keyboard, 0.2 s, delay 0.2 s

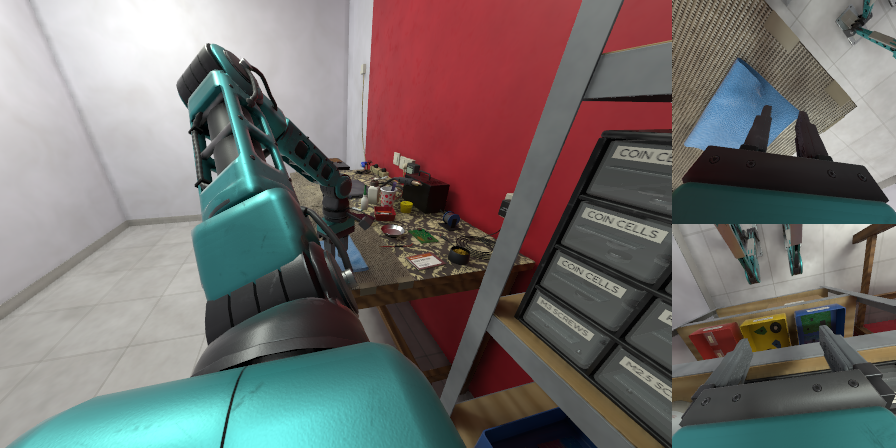R 293 291 -1, 0 100 0, -21 0 98, 94. L 1 360 531, 1 100 0, -72 1 -69, 35. Camera 1163, 0 43 90, 100 0 0

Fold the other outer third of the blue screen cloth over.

L> a8 f1 s3 q5 z3
